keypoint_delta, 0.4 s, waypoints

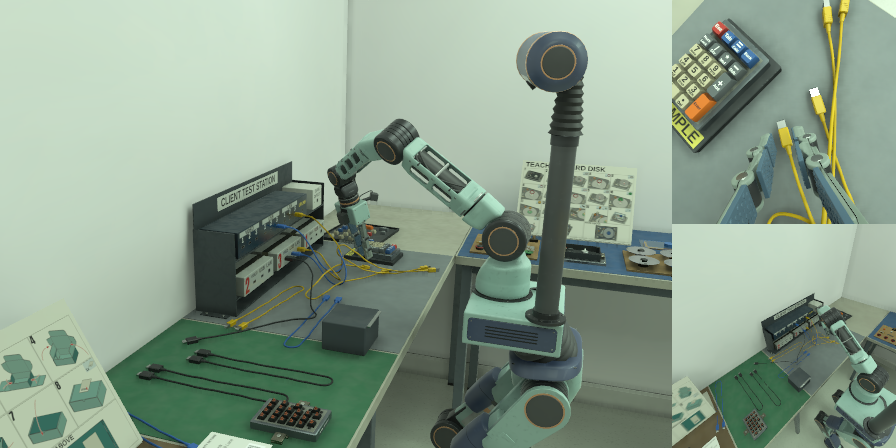R 102 667 2051, 28 94 20, 59 -1 -80, 23. Base. Camera 1536, 0 27 96, 100 -2 0

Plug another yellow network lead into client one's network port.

R520503516455512468458512470
